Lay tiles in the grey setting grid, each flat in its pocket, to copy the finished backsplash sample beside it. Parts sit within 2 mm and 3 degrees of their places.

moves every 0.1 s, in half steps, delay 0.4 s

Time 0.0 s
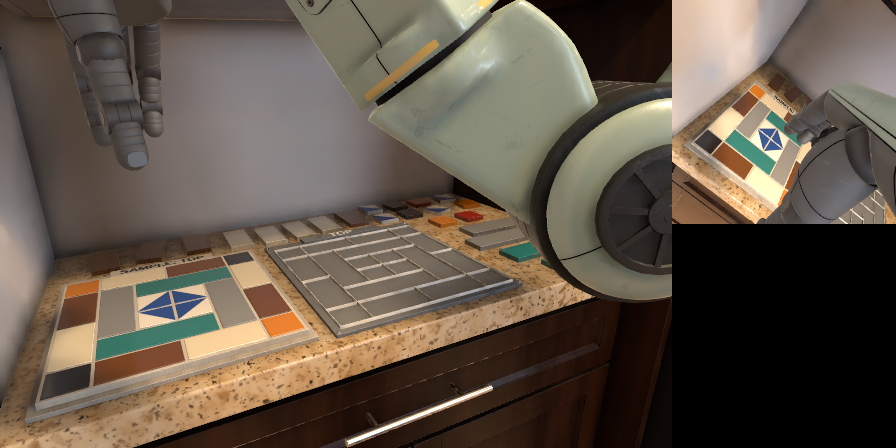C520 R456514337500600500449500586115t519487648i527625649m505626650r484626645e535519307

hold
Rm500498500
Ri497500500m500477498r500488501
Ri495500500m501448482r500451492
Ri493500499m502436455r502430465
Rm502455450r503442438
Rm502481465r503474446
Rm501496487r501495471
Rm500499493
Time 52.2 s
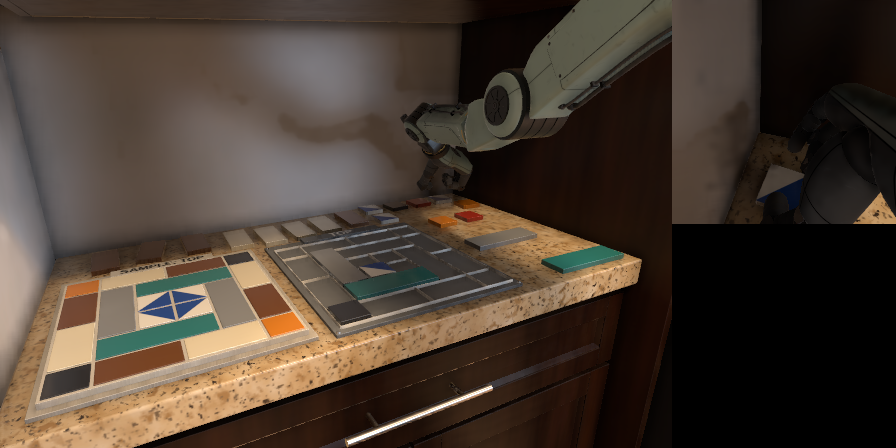C520 R566582542485588546595500531031t521522630i521591632m508553590r487548579e569517422

hold
Ri500497499
Rt499498500
Rt499500500i500496498m500500499
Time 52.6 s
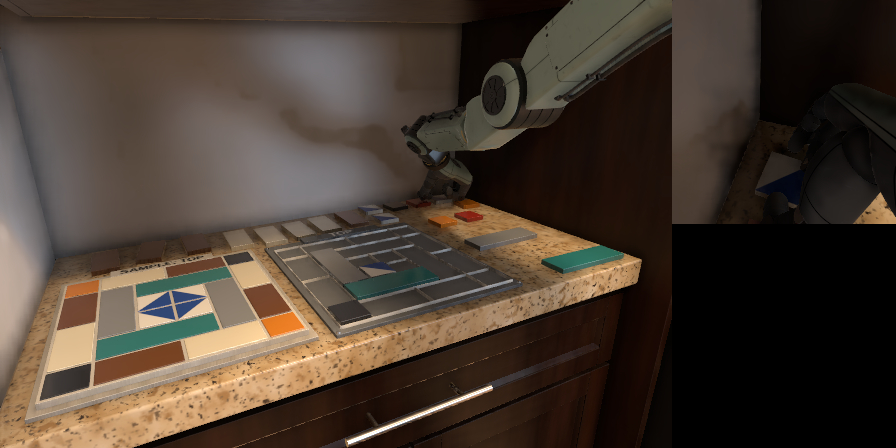C520 R566588543485588545595500531029t522523630i522590631m508553590r487548579e568513425

Rt500504500i501493498m500500496r500500497
Rt501509499i502490497r500500496
Rm500500496
R500498500t501511496i502489497m500500496r500500497
R500488500i501489497m500500496r500500497
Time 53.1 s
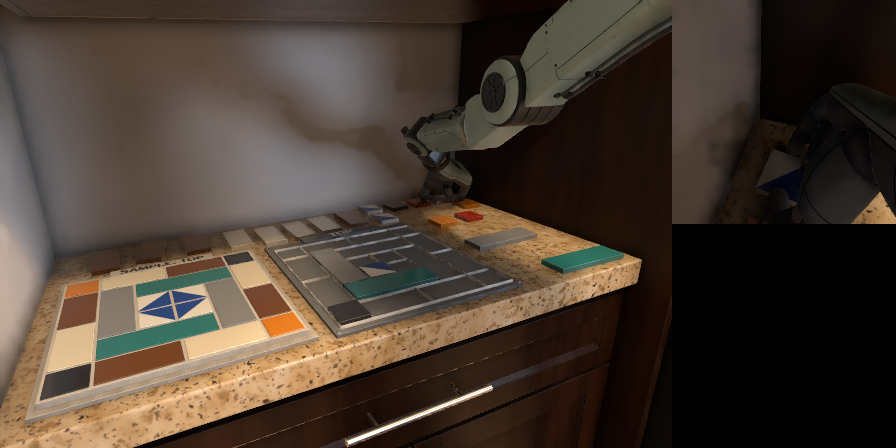C520 R566588543485588545595500531025t522524629i522585630m508553589r487548579e568513425

R497478498500498500500t501509496i501491497m500500496r500500497
R492476487500494500500t500505497i500494498m500500496r500501497
R490478479500490500500m500500496r500501497
R488478475499488502500t499505498i501492498m500500497r500501497
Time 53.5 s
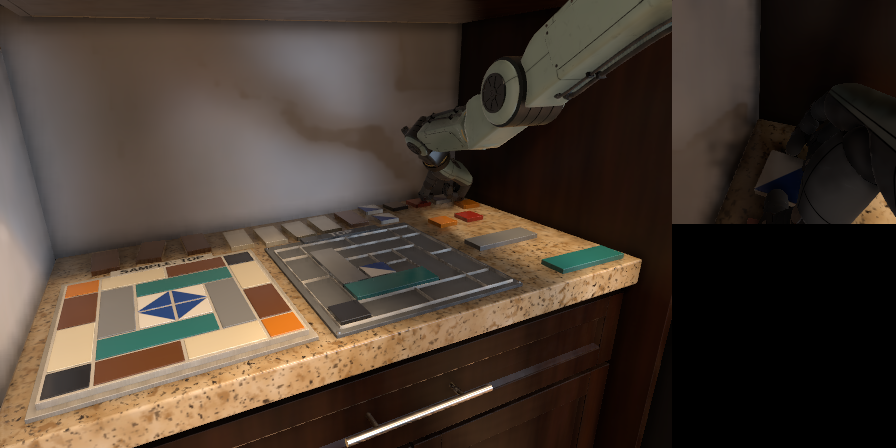C520 R566588542485588545595500531025t522524630i523585631m508553583r487548575e569515424

R482484466499484502500t499506498i501491497m500501497r500501497
R475492457499480502500t500507497i502490496r500501498
R473494451499476502500t500508497i502489496r500502498
R468494443499472502500t500510497i502487495
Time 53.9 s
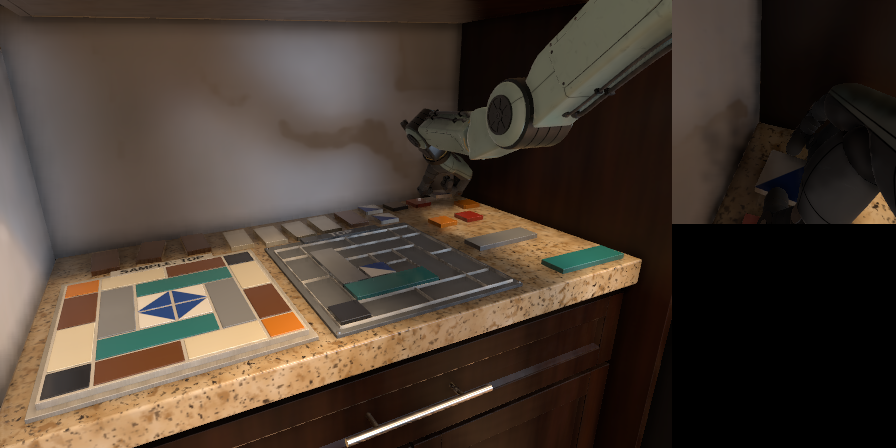C520 R565582539483588544593500536025t523525629i522586631m508553578r487549571e570525416

R462498430499466502500
R456500421498462503500
R452502416496460502500
R452502413496458502500
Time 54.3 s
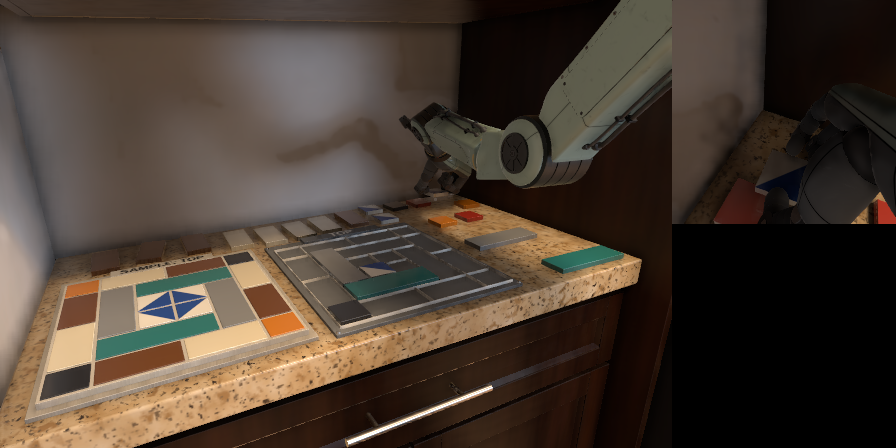C520 R559580529475588540586502551025t523525629i522586631m508554576r487551568e573537403

R450502412496456502500
R450500412496456502500
R450500412494456501500
R449502411494456501500
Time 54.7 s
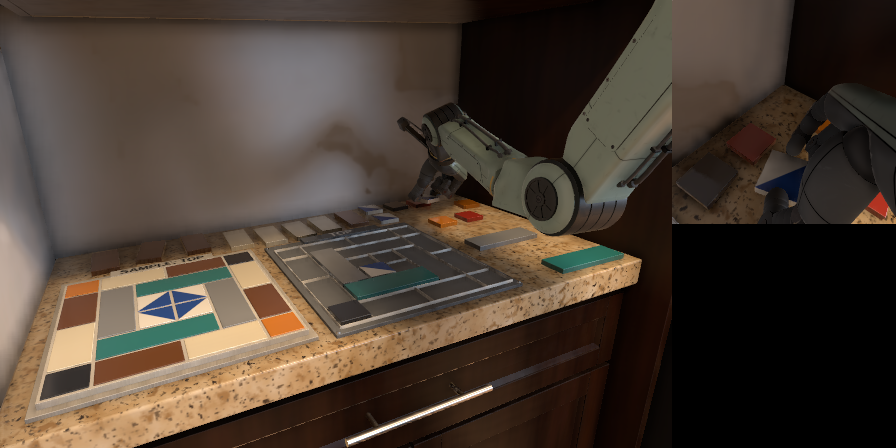C520 R548580511464589529568503573025t523525630i522585631m508554576r487552567e577548386

R447502413494456501500
R449502414494456501500
R449502411494456501500
R447500413494456501500
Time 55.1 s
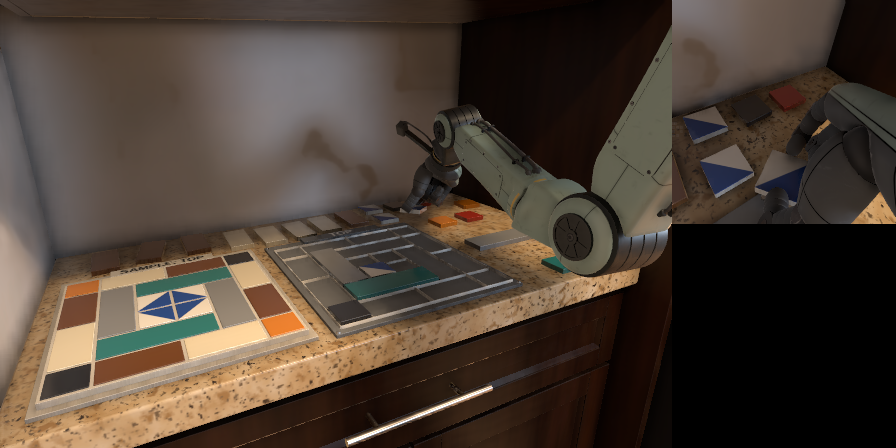C520 R537580490457589514540506591025t523525630i522585631m508554576r487552567e580554373

R447500413496456499500
R447502413496456499500
R451502415494458498500
R452502420494460498500
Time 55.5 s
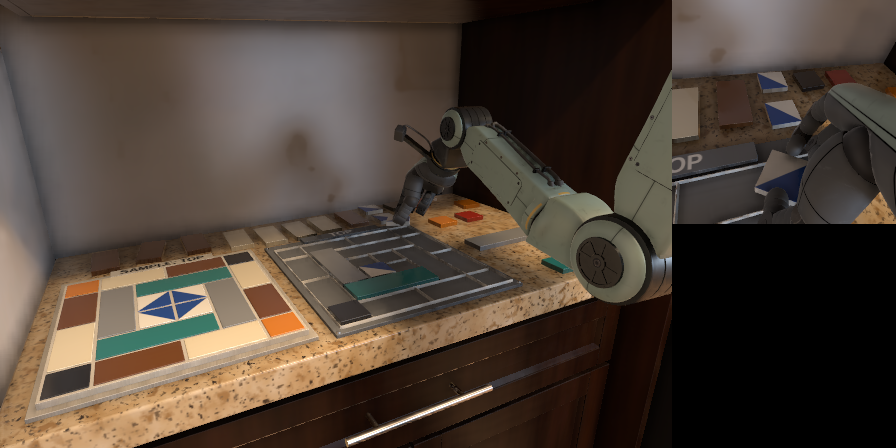C520 R526580469455589496509508599025t523525630i522585631m508554576r487552567e582557364

R459504432496466499500
R468506447496474499500
R478508464497482501500
R487506480497488501500t499510497
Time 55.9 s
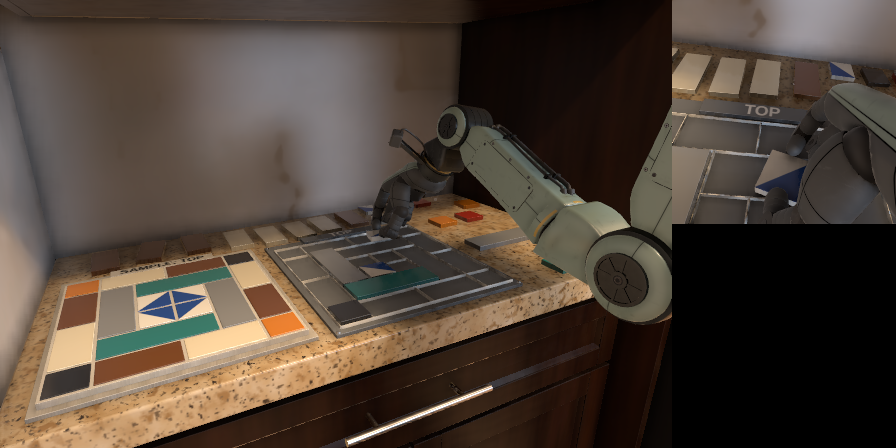C520 R515580449461590480477511597025t523525630i522585631m508554576r487552567e582558359

R494504491t499507497i502490496
Rt499504498i502493497
R500500500
hold
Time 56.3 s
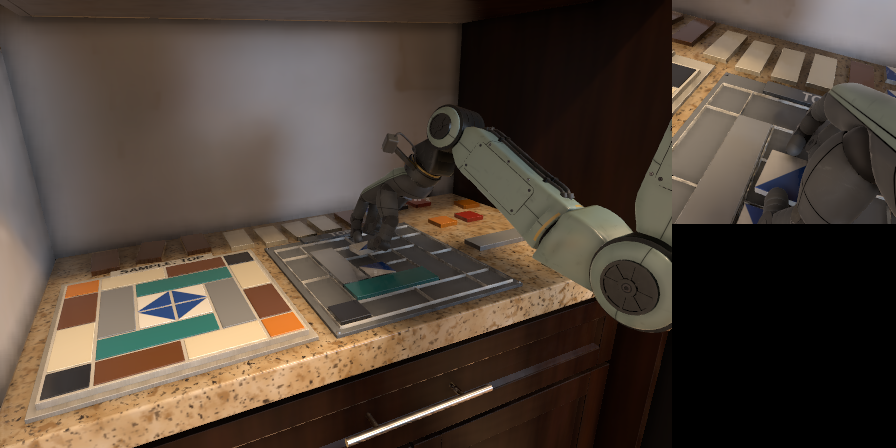C520 R509581438466590473460512591025t523525630i522585631m508554576r487552567e582558357

R500500500i500493497
R500506500501500503500
R500512500
R502514501
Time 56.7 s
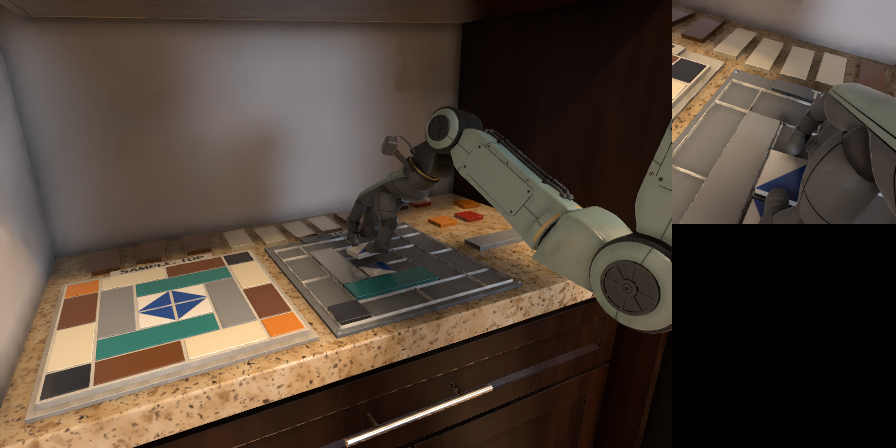C520 R508581438466590471459513590025t522525630i523586631m508554576r487552567e582558358

R501514503
R500512500
R500508500
R500504500
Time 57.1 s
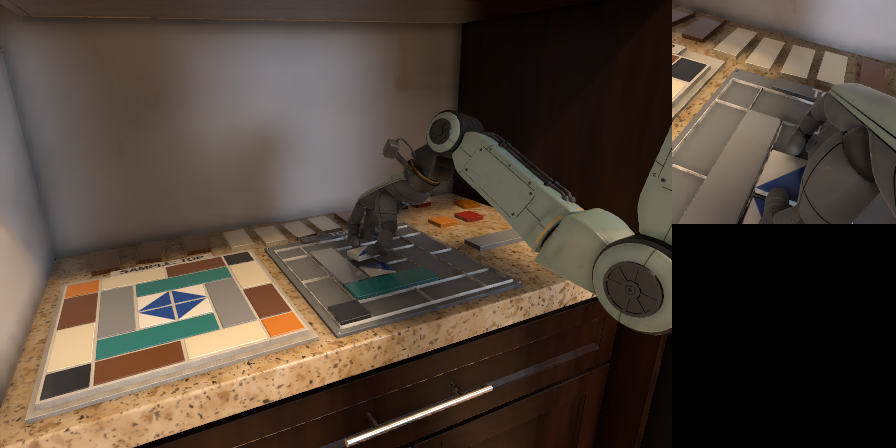C520 R508583438465589472458512590025t522525630i522586631m508554576r487552567e583558357

R498502499
R494502501
R493502500503500502500t500503499i501495499
R497504498514500507500t500501500i500499500
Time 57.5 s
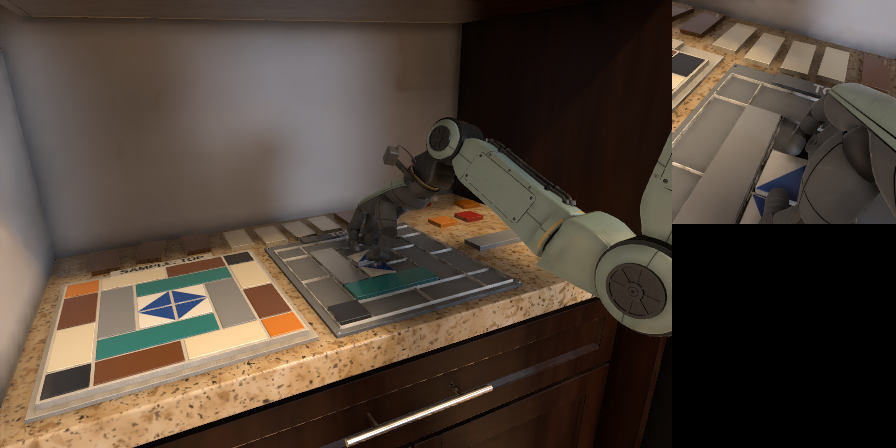C520 R508585438465589472458512590026t522525630i522585631m508554576r487552567e583558356

R501504496519500510500t500499500i500501500
R503500495513500506500
Rt500498500i500501500
Ri500502500
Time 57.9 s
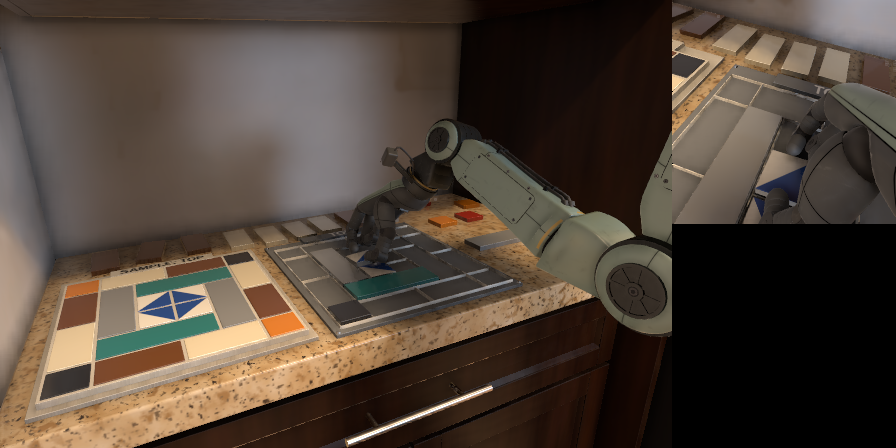C520 R507586438464590474458509590026t522525630i522585631m508554576r487552567e584559354

Rt498495503i499504501
Rt498495504
Rt498494504
R501502498t498494503
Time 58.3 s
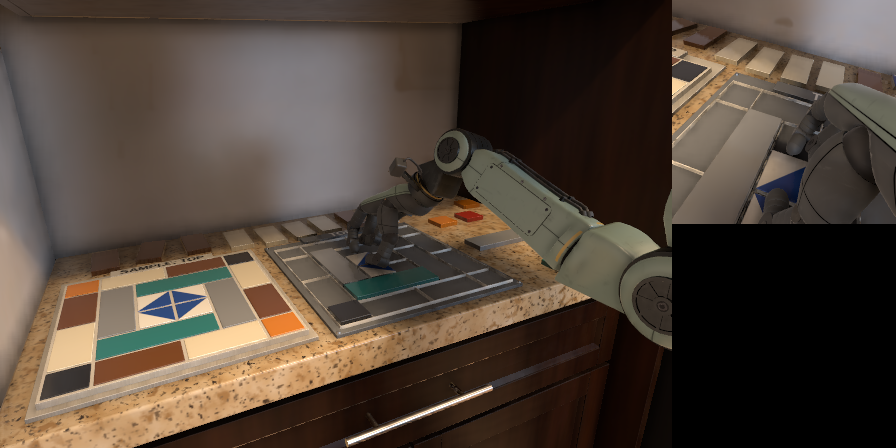C520 R507586438461590481458501591027t522524629i522587631m508554576r487552567e586559350

R500492500t498494502
R501484506500504500500t497494502
R508478527500514500500t499499500m500500501r500499501
R516478552501526498500t501503498m500499506r500498506
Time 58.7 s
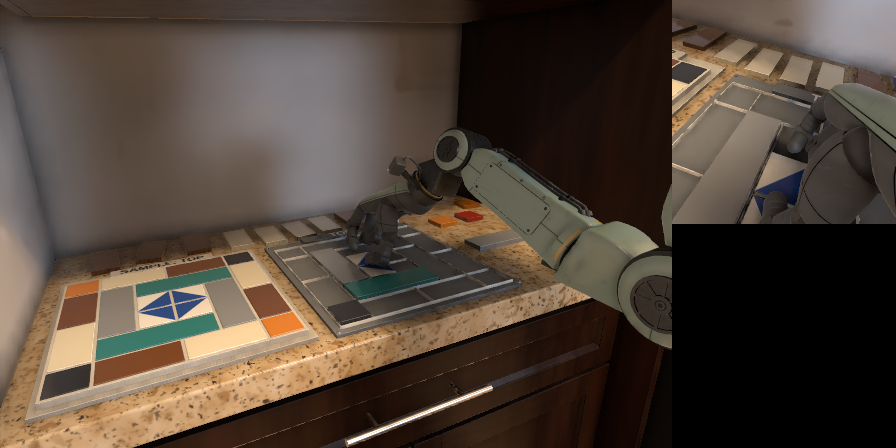C520 R507585438461590481458501591031t522522632i522590632m508554576r487552567e586559351

R522484572501536498500t502505497m500500507
R525492586501542498500m500500507r500499507
R527496594502544497500m500500507r500499506
R530500596502546494500m500499506r500499506
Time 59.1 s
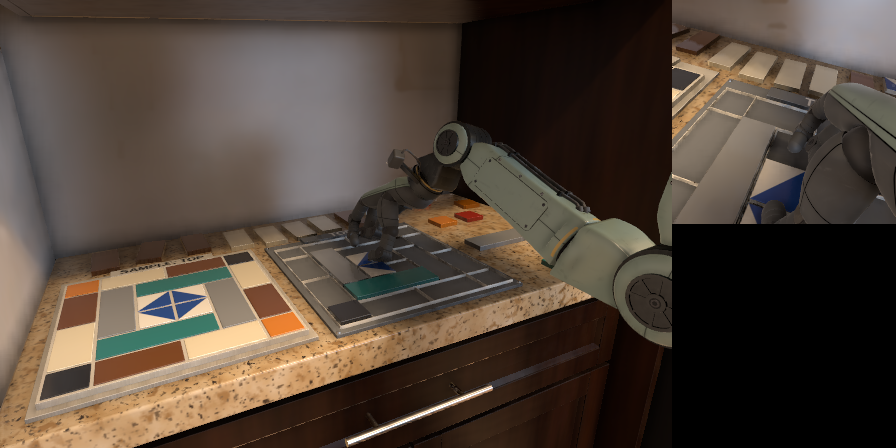C520 R509581442460590484465501594036t520517633i522590632m508554576r487551568e584559354

R530500596502548494500
R528500595502548497500m500500502
R528500595501548496500
R529498598501548496500
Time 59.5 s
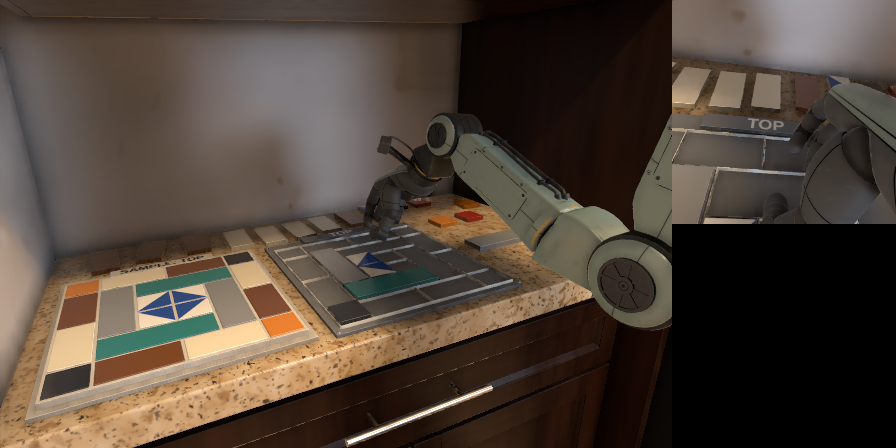C520 R514580462458591497496501600031t521521631i522590632m508553586r487549577e580557363

R529498598501548496500
R528500595501548496500
R527500594499546494500
R524498590499544494500
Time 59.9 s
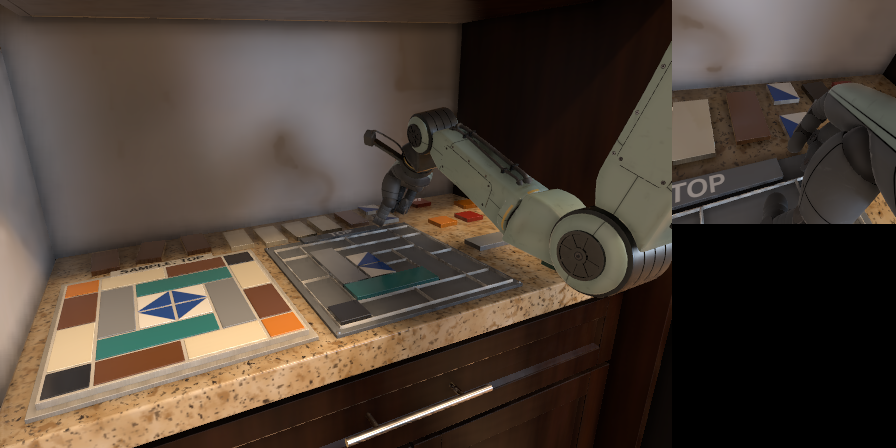C520 R521580484462592511532502595031t521521631i522591632m508553589r487548580e573552376

R522498579501540496500
R520500568501534496500
R518502560499530497500
R515504553499528497500
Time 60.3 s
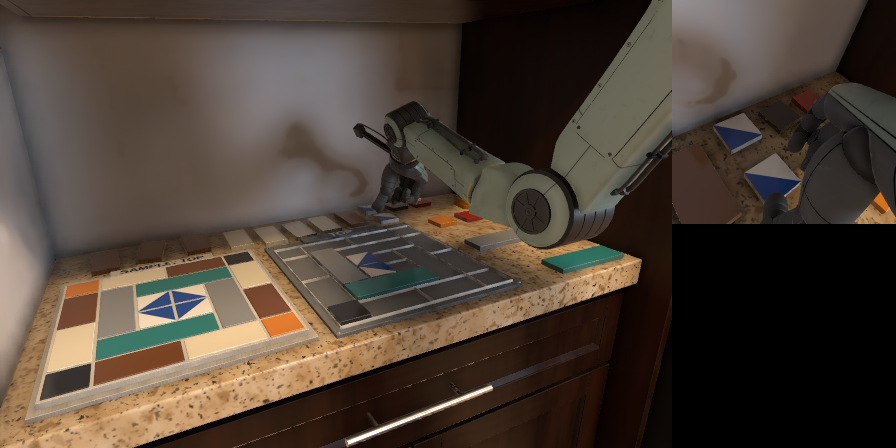C520 R527580506470593522563502578031t521521631i522591632m508553589r487548580e565542394

R514506548499524497500
R511508538499518497500
R508508524500512500500
R505504511500506500500
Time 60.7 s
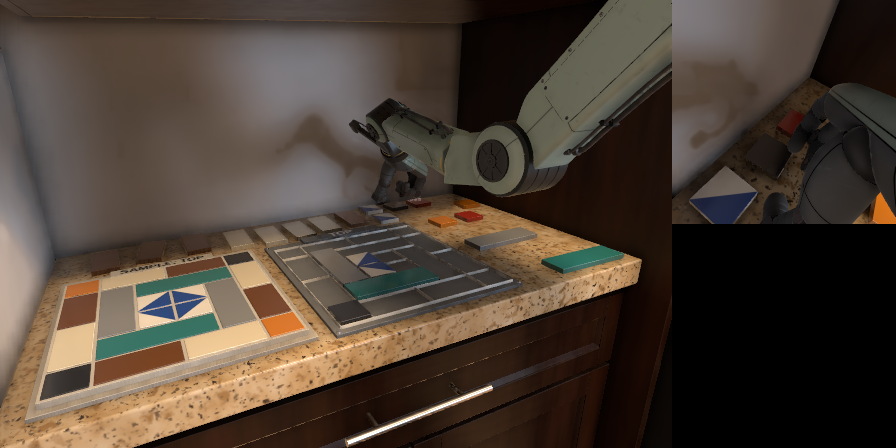C520 R532581521479594528580501559031t521521631i522591632m508553589r487548580e559528408

hold
hold
hold
R497514501
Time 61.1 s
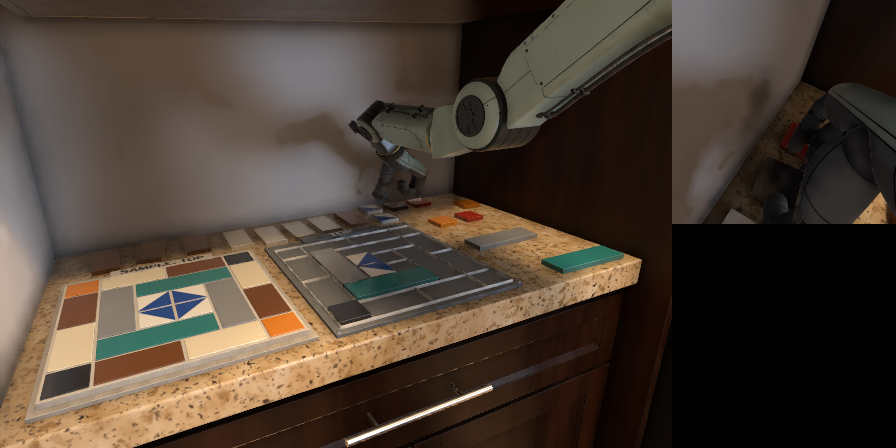C520 R534583529483594530587500549031t521521631i522591632m508553589r487548580e556519416

R497526501
R497524501
R500518500t500502498i500499499
R500510500t501505498i501495499
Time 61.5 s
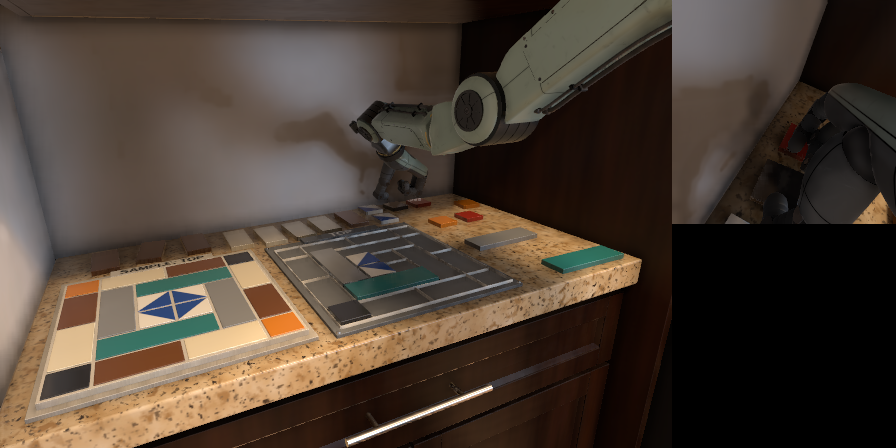C520 R534583529483594530587500549031t521521631i522591632m508553589r487548580e556518416

R500504500
R500502500
Rt500500501i501495500
Ri500496499m500500499r500500499
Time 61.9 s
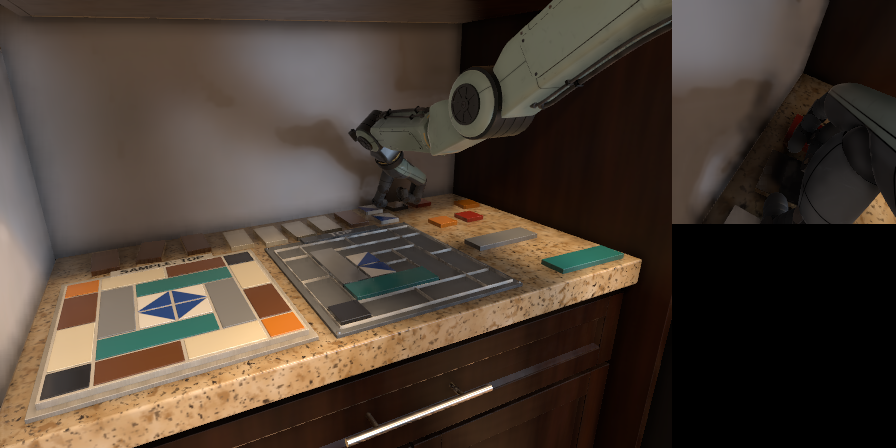C520 R534588529483594530587500549030t521522630i522590631m508553589r487548580e555516418

Rt500505499i501493497m500500496r500500497
Rt500510497i501491496r500500496
Rm500500496
R500498500t501512496i502488496m500500496r500500497
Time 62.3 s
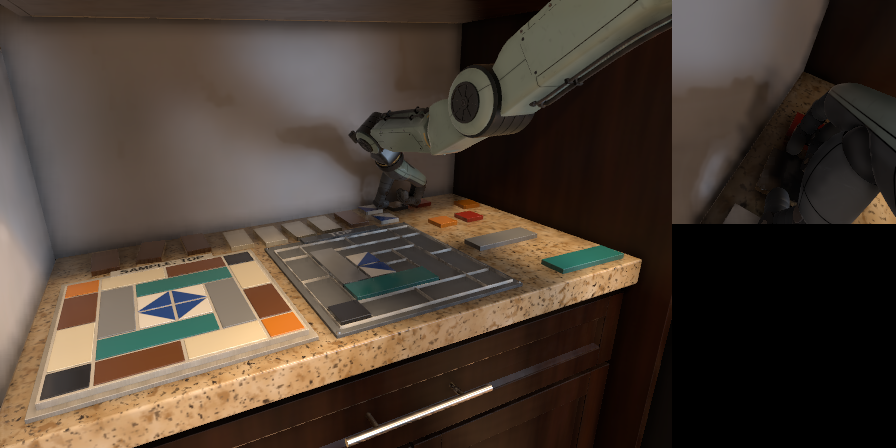C520 R534588529483594530587500549025t522524630i523585631m508553589r487548580e555516418

R500488500m500500496r500500497
R499476497m500500496r500500497
R499470483m500500496r500501497
R500472467499502502500r500501497
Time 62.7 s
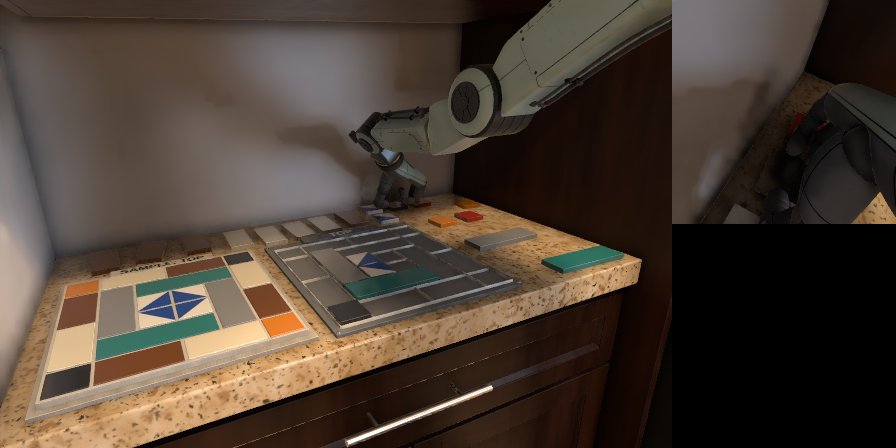C520 R534588529483594530587500549025t522525630i522585630m508553585r487549576e555516418

R499478454498502503500m500500497r500501497
R499484440495502504500
R497492428495504504500m500501498r500501498
R496496416495504504500
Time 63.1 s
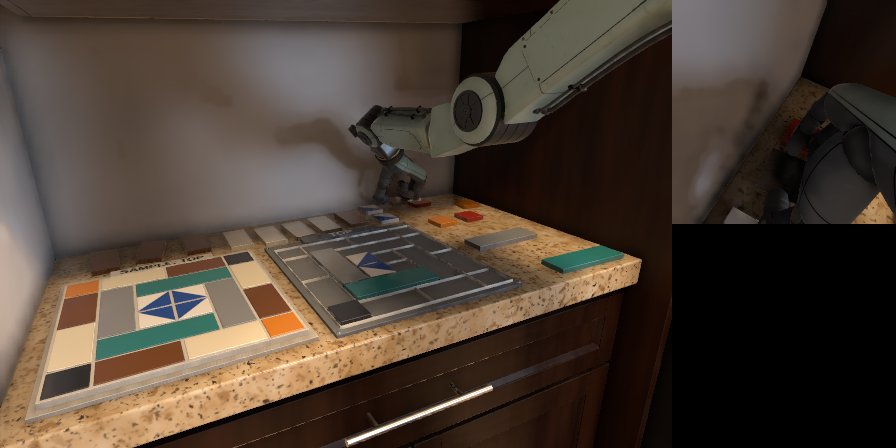C520 R534583526483594530587500549025t523525630i523585631m508553579r487549572e556523413

R497500402492504504500
R499502396492504504500r500501499
R498502398492504504500
R497504410492504504500
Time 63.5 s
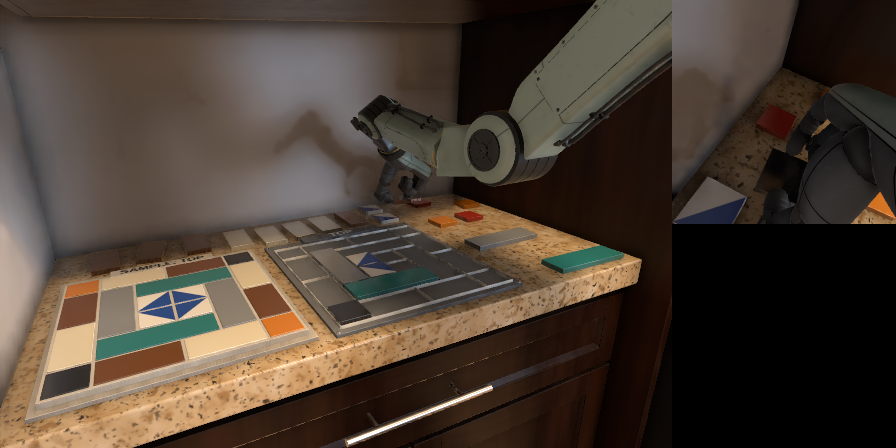C520 R533580512481594528588505546025t523525630i523585631m508554576r487550569e560535400

R496506426494502506500
R499508447495502504500
R499508466
R498504482
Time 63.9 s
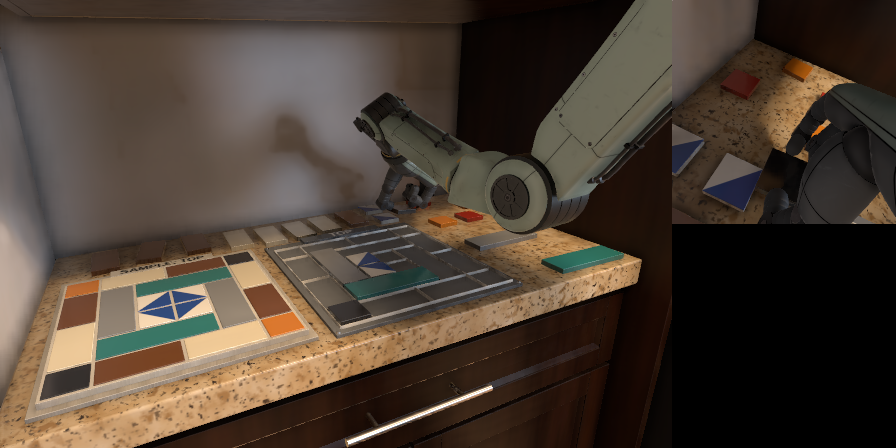C520 R533580489478594524590510543026t523525630i523585631m508554576r487551568e564546386

hold
R500500500497500501500
hold
hold
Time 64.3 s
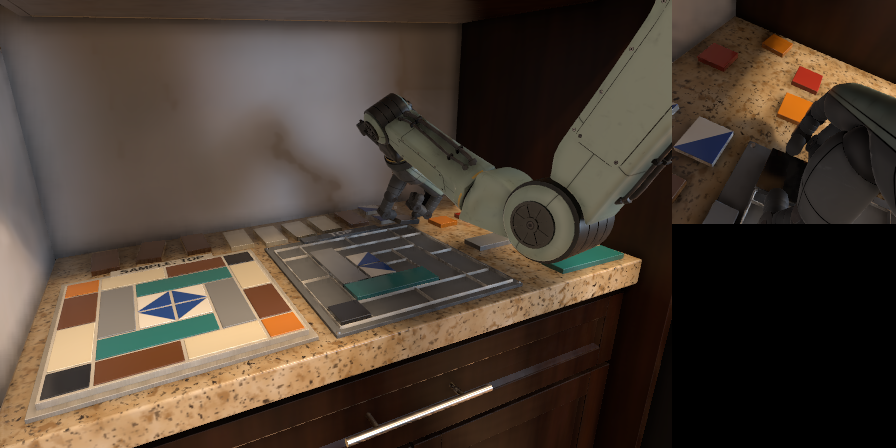C520 R533581479476594522590513542026t523525630i523585631m508554576r487551567e566549380

R502504501
R502510501
R502514501
R502514501
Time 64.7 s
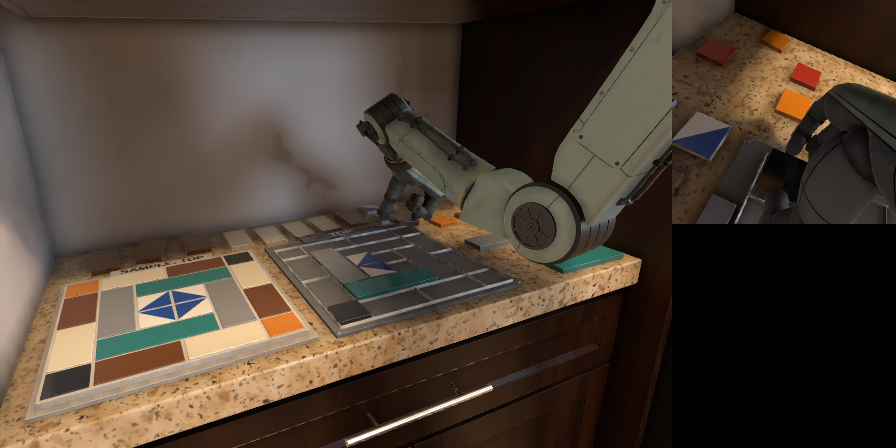C520 R533581479476595521590514542026t523525630i523585631m508554576r487551567e566549380

R500512500
R500510500
hold
R500502500
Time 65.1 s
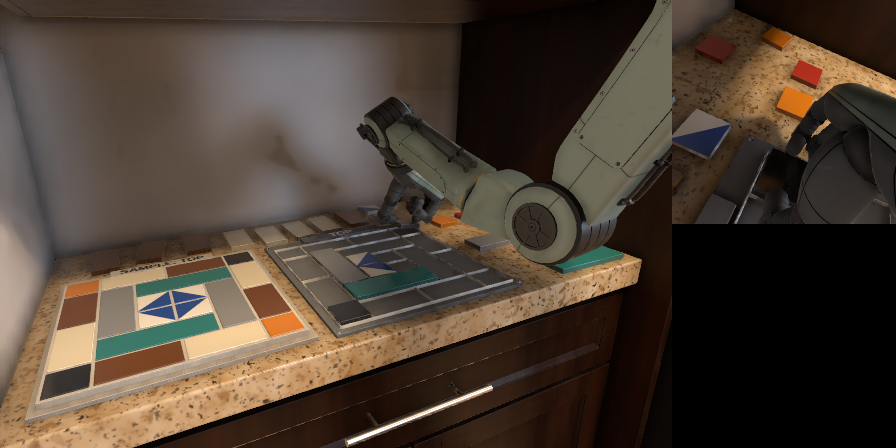C520 R533584479476595521590514542026t523525630i523585631m508554576r487551567e566549380

R501502503
R501500506t500510497i502489497
R499502504504500491500t500505499i501495499
R496504502509500479500t500499500i499500500
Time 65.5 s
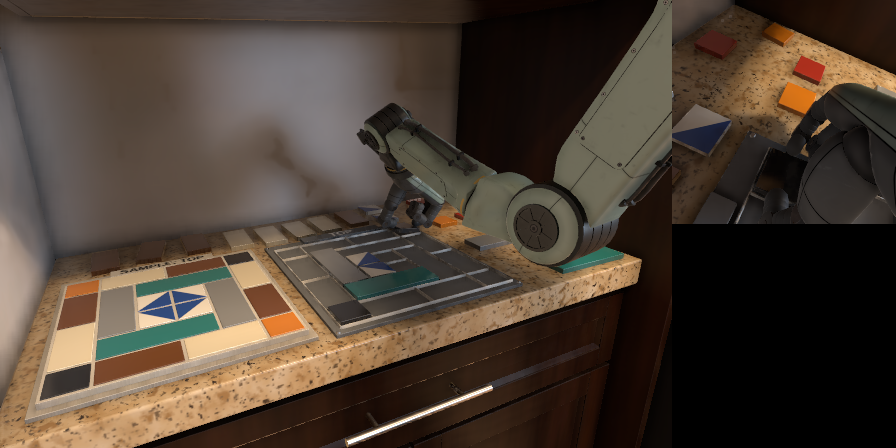C520 R533585479476595521590514542026t523525630i523585631m508554576r487551567e566549380

R494504501509500482500i500501500
R497500501i500502500
R501500498t500498500i500503500m500500501r500499501
Rt499497502i499505501m500499505r500498504
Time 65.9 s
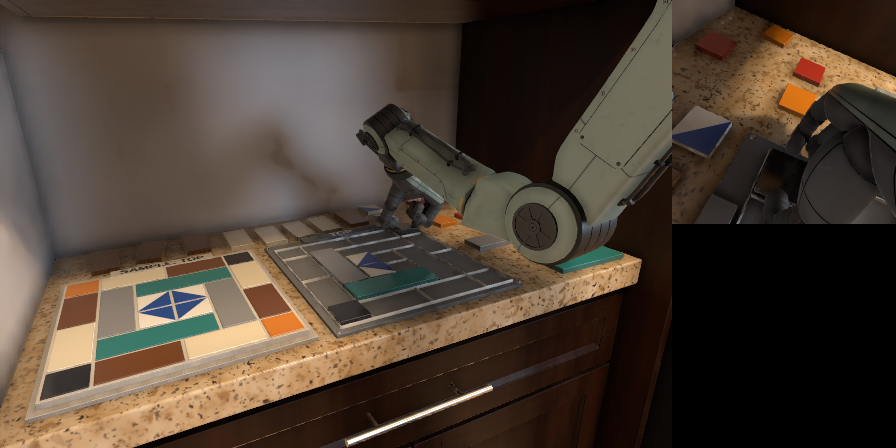C520 R533586479481595523590508542026t522524630i523585631m508554576r487551567e564549380

Rt499498501m500498508r500497507
Rm500499509r500498508
Rm500500507r500499507
R500492500m500500505r500500505
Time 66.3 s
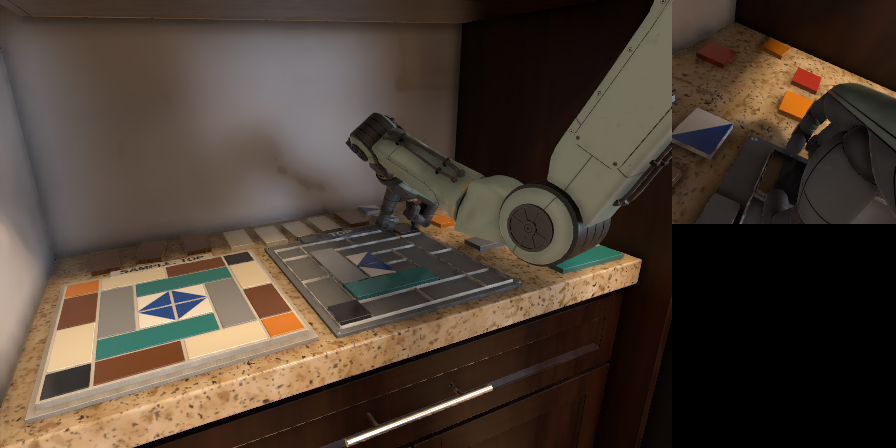C520 R533586480486596526591502542029t522523630i522587631m508554577r487551568e564549379

R500480500t500500501i500501501m500500503
R503466502t497496507i498503506
R509456508t497493512i498506511
R526462529498500499500t499492514i499506515
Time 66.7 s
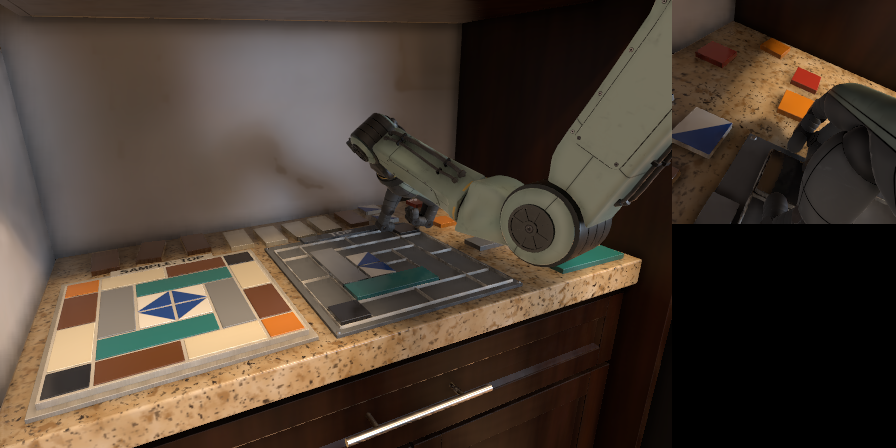C520 R533586480486596526591502542031t521521631i522591632m508552587r487548578e564549379

R547476552497502498500t501491510i499509511
R561490567497502498500t501490506i500511506
R567496573496502499500t503492502
R568498571496504499500t500496500
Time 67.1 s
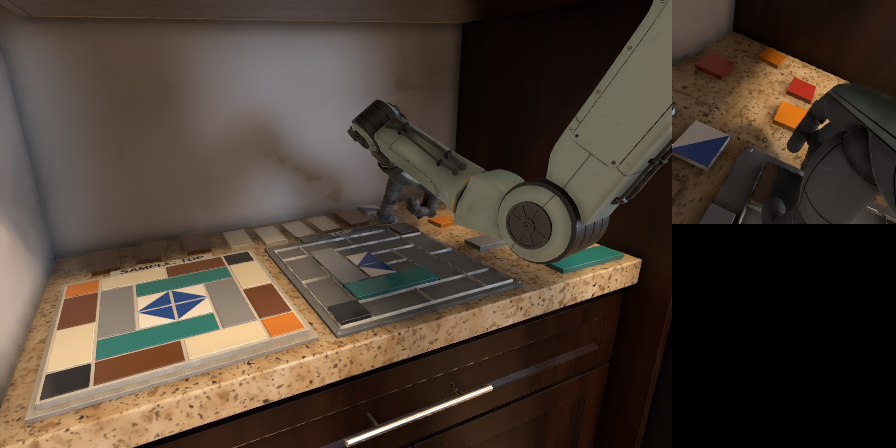C520 R534578481486596526591502542039t519516641i520596641m508552589r487548579e564547382

R568498571497504498500t500498500
R568498571497502498500t498499500
R567498573497502498500
R566500570498502499500
